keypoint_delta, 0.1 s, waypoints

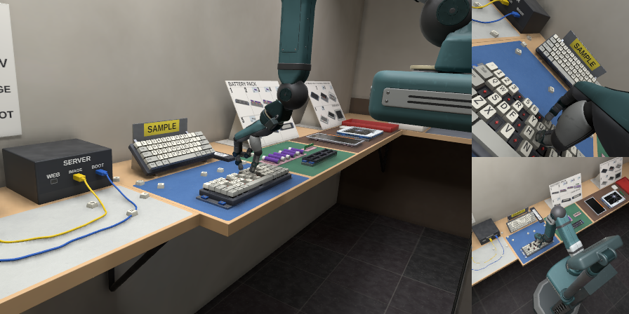R 43 262 915, 2 100 4, -84 0 55, 11, tips 15 28 125, 15 65 126, 6 44 74. Camera 1138, 1 25 97, 100 -6 0

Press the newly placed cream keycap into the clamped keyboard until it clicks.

R501498499470501520478494515t500500500i500500500m500500498
